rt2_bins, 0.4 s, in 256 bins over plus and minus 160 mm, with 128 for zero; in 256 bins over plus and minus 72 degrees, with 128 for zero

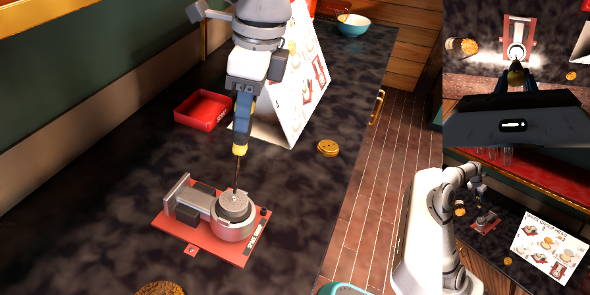R 481 239 1201, 5 3 -100, 19 -98 -3, 31. Base. Camera 319 640 1506, 34 -68 -65, -88 -47 2

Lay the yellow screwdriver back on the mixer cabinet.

0 129 118 137 142 144 51 254 128 128 128
